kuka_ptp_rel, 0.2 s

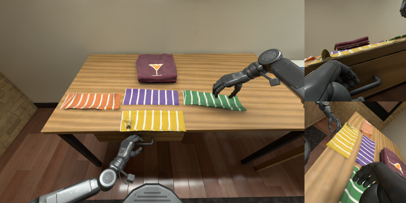R joints 78 52 -72 57 116 -84 -81, 536 -364 923, 0 0 -100, 12 99 0, 53, tips 15 13 124, 21 81 125, 4 81 125, -12 81 121, -28 84 109. L joints 7 41 -65 106 -73 -36 132, 365 65 721, 48 -52 -71, -83 0 -56, 28, tips 15 -25 124, 21 -68 126, 4 -69 126, -12 -69 121, -27 -71 110. Torso joints 285. Base. Head 0 46. Camera 95 -1 1378, 66 0 -75, 0 -100 0

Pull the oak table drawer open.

L: PTP_REL {A1 0.15, A2 -0.61, A3 0.05, A4 -0.98, A5 -0.55, A6 0.28, A7 0.54}
L: GRIP(28.5)
